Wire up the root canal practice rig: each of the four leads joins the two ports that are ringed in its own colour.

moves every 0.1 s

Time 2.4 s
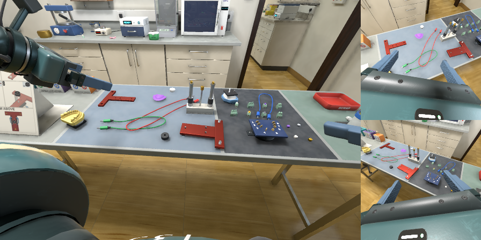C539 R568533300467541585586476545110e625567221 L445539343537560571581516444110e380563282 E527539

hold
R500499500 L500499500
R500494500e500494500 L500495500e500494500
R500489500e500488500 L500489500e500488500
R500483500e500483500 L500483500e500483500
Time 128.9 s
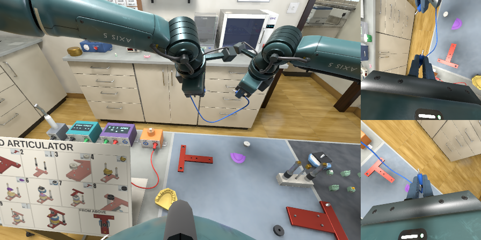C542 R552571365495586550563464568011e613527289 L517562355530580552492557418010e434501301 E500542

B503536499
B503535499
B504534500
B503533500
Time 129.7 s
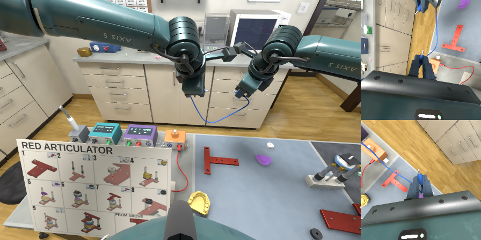C542 R552571365495586550563464568011e612527289 L517563355530580552492557418010e434501301 E500542

B502526500
B503524499
B503524499
B502522499
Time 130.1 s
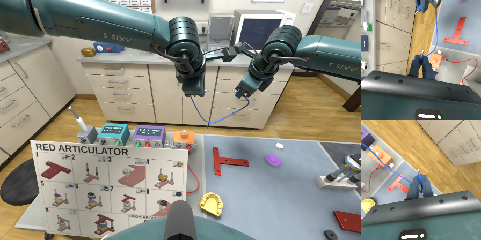C542 R552571365495586550563464568011e612527289 L517563355530580552492557418010e434501301 E500542

B502520500
B502518500
B501516500
B501515499
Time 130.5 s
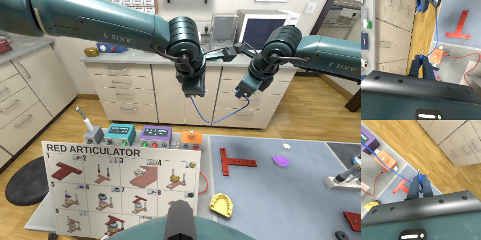C542 R552571365495586550563464568011e612527289 L517563355530580552492557418010e433501301 E500542

B501514499
B501512500
B501510500
B501508500
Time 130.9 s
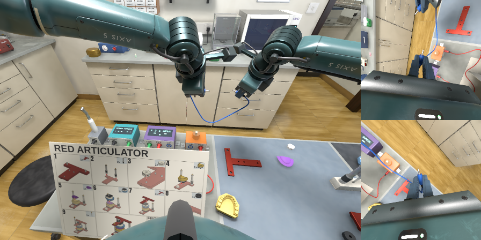C542 R552571365495586550563464568011e612527289 L517562355530580552492557418010e433501301 E500542

B501506500
B501504500
B500503500
hold
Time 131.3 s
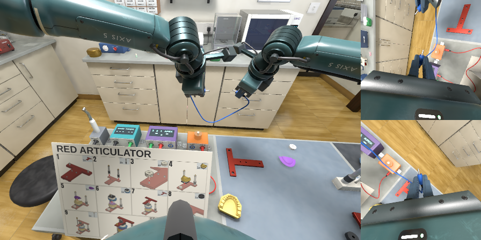C542 R552571365495586550563464568011e611527289 L517563355530580552492557418010e432501301 E500542

hold
hold
hold
hold
hold
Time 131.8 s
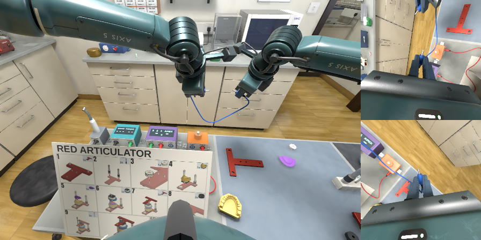C542 R552571365495586550563464568011e611527289 L517562355530580552492557418010e432501302 E500542

R494502493497505502500 L491504496498496500500
R487505486493510504500 L482510493496491501500
R479508478489515507500 L470517489494484501500
R473511472486519510500 L463522485491479501500
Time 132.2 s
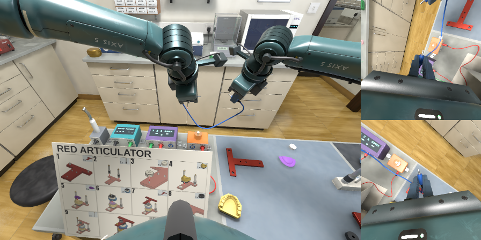C542 R546573359495591541576477560011e609526291 L508568352521584551505551414010e430500301 E500542

R470516469485522513500 L460527482489476500500
R468519468485523514500 L460530482488474500500e489501498
R468522469487522515500 L463533483488473499500e491504500
R470525470488520516500 L466534483488472497500e491508502
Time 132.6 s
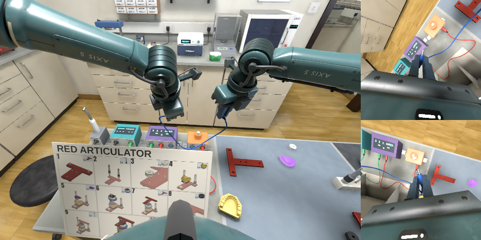C542 R533582346486596524594505535011e605529295 L492581345505591540538536415010e425501300 E500542

R472528474490518515500 L472536484488472496500e492513505
R474530477492516514500 L478537486488471495500e494516507
R476534481494514513500 L485539488489472493500e495519508
R479537484496512511500 L491540489489472492500
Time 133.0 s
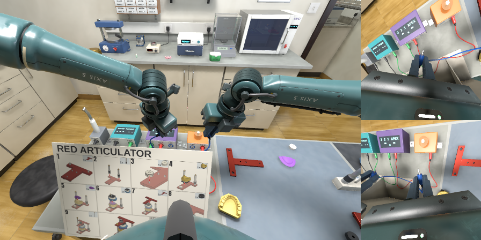C542 R522595337472594518596527512011e605537296 L484597339500597525573517434010e422507303 E500542

R481541488497510510500e498521501 L498541491490472491500
R483543492497508508500 L503542493492472490500
R484547493498508508500 L506546493493473490500
R485548493499507507500 L506547494494474489500
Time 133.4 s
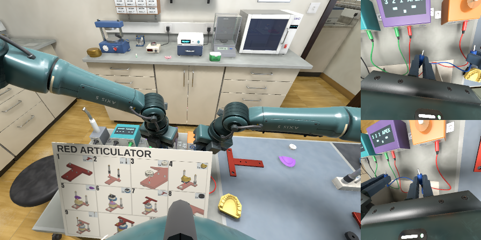C542 R515614333463591519592538499011e603548296 L485615336506599513594499467010e422519307 E500542

R487548493499506506500 L506547494495477490500e496540507
R489546494499505505500 L505545495497480491500e495541505
R493537497500503504500 L503536497499487494500e499530503
R497526498 L501525499500494496500
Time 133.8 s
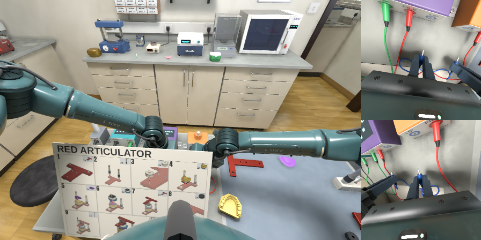C542 R511632332458588521590544493011e601559296 L487632334513598511599488491010e421534309 E500542

R499514499 L501513499500498499500
R500503500500501500500 L500504500
R500500501 L500500500500500500500
R500500500500500500500
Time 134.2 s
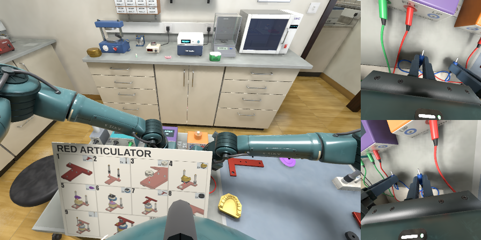C542 R511633332458588521589544492011e600561295 L487634334514598512599487492010e421536309 E500542

R500500500
hold
R501500502 L500500501
R501500509 L501500508
R502500518 L503501517
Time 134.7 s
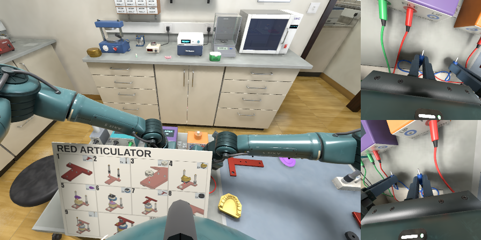C542 R511634333458588521589544492011e600561296 L487634335514598512599487492010e421536310 E500542

R503500524e494494506 L504501523
R504500527 L504501525
R503499526 L503500524
R502500523 L503500521
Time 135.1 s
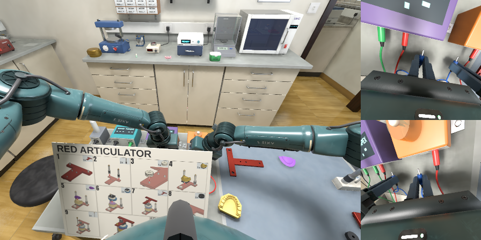C542 R512634344458588521589544492011e597560298 L488634345514598511599487492010e425540310 E500542

R501500517 L502500516
R501500512 L501500512
R501500509 L500500509
R501500508 L501500508
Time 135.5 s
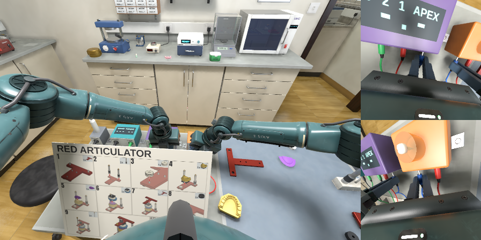C542 R513633350458588521589544492011e594560299 L489634351514598511599487492010e427542311 E500542

R500500507 L501500507
R501500507 L500500507
R501500507 L500500506
hold
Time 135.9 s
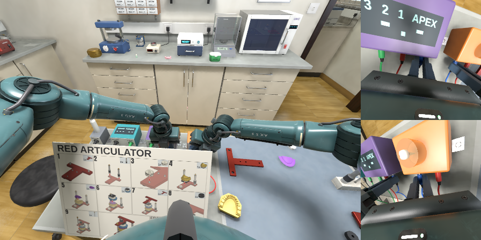C542 R513634351458588520589544493011e593560300 L489634353514598511599486492010e428543311 E500542

hold
hold
L500500502500500500510
L500500502500500500507
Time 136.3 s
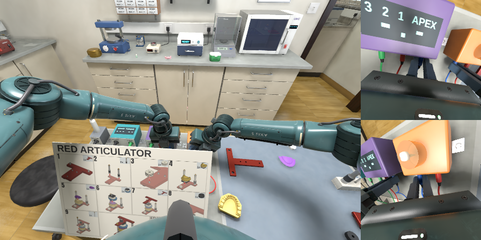C542 R513634351458588520589544493011e593560300 L489634354514598511599487492017e428543311 E500542

hold
hold
L500501499
L500501497
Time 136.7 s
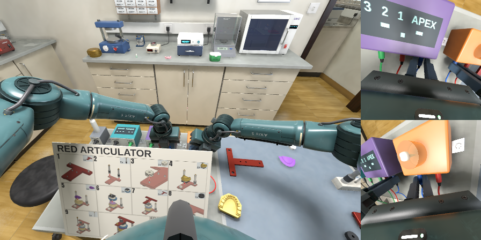C542 R513634351458588520589544493011e593560300 L489635353514598511599487492017e428543311 E500542

L499500496
L499500498
hold
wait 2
L500501500500500500483
